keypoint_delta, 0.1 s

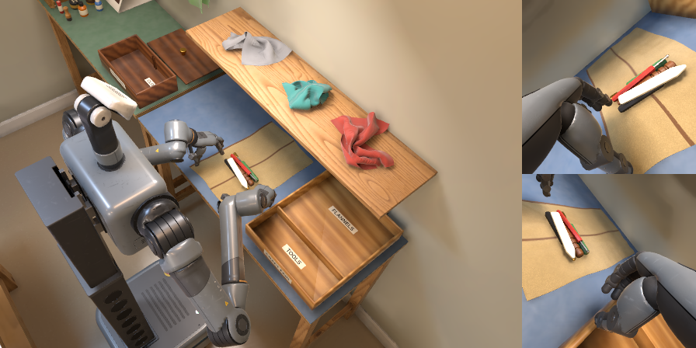R 58 1323 781, 0 100 1, 43 -1 90, 29, tips 17 24 124, 26 70 125, 6 70 125, -15 70 121. L -125 1341 1000, 1 100 0, -79 1 -61, 89, tips 16 5 123, 28 -98 126, 6 -102 124, -18 -102 122. Base. Camera 2259, 4 82 57, 100 -5 0

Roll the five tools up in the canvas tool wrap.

R487504508489501495508499515t500494500i501507500m500506500r499506500 L497504500517500512484500486t500489500i499508498m500513500r501511499 B500500500
